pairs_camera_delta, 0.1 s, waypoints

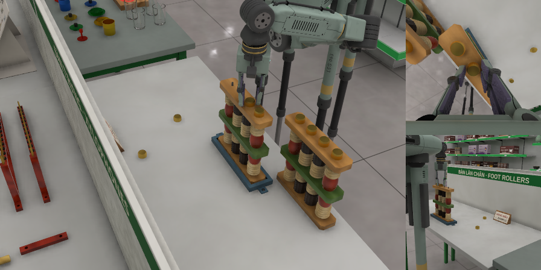R 130 -104 1297, 0 77 64, -99 -10 12, 32. Base. Camera 1021, 0 -77 -64

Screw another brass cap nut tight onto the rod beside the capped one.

position x=+0 y=+1 z=+0 rotation rx=+0.0 ry=-3.9 rz=-3.4 | base forward=+0 left=+0 turn_left=+0.0
